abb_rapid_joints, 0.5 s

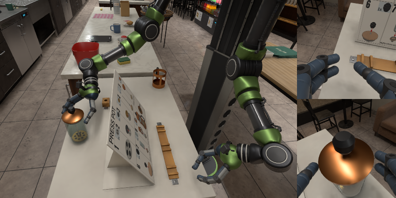R joints 0 26 43 70 -74 6, 703 -54 132, 69 50 -53, 59 -81 0, 96, tips 0 -57 146, 12 56 147, -12 56 147. L joints 63 -10 84 54 -110 -6, 377 370 91, 80 -19 -57, -24 -97 0, 24, tips 0 21 146, 12 -20 147, -12 -20 146. Torso joints 831. Base. Camera 704 532 642, -41 -67 -62, -87 48 5
T_ROB_R: MoveAbsJ [0.2,26.5,43.3,70.0,-73.9,6.4], vmax, fine, tool0;
T_ROB_R: g_MoveTo 95.7;
T_ROB_R: Set_thumb [0.0,-57.1,145.6];
T_ROB_R: Set_index [11.5,55.6,147.0];
T_ROB_R: Set_middle [-11.5,55.8,146.8];
T_ROB_L: MoveAbsJ [62.8,-9.9,84.5,54.1,-110.1,-5.8], vmax, fine, tool0;
T_ROB_L: g_MoveTo 23.8;
T_ROB_L: Set_thumb [0.0,20.9,145.7];
T_ROB_L: Set_index [11.5,-20.0,146.6];
T_ROB_L: Set_middle [-11.5,-20.0,146.5];
Set_torso [831.3];
Set_base [0.0,0.0,0.0];

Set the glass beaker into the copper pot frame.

T_ROB_R: MoveAbsJ [-0.3,29.1,38.1,70.8,-72.5,4.1], vmax, fine, tool0;
T_ROB_R: g_MoveTo 96.0;
T_ROB_R: Set_thumb [0.0,-57.3,145.5];
T_ROB_R: Set_index [11.5,55.9,146.9];
T_ROB_R: Set_middle [-11.5,56.1,146.8];
T_ROB_L: g_MoveTo 23.9;
T_ROB_L: Set_thumb [0.0,21.0,145.6];
T_ROB_L: Set_index [11.5,-20.1,146.5];
T_ROB_L: Set_middle [-11.5,-20.1,146.4];
Set_base [0.2,0.1,0.0];
